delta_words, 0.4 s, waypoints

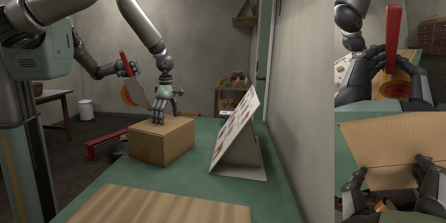R -10 277 934, 0 100 -1, -60 -1 -80, 110, tips 0 -65 145, 23 63 147, 0 63 147, -23 63 147. L -175 79 1012, 26 1 -97, -91 34 -24, 16, tips 0 18 144, 23 -16 147, 0 -16 146, -23 -15 147. Base. Camera 427, -1 26 97, 100 3 0

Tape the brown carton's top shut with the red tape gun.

R left 1 down 6 tipaway 1 close 1t500500500i500498501m500500500r500496501 L left 33 up 16 near 117 tipnear 3 cw 3 tipleft 9 close 15t500475488i500514495m500512495r500514495 B500500500
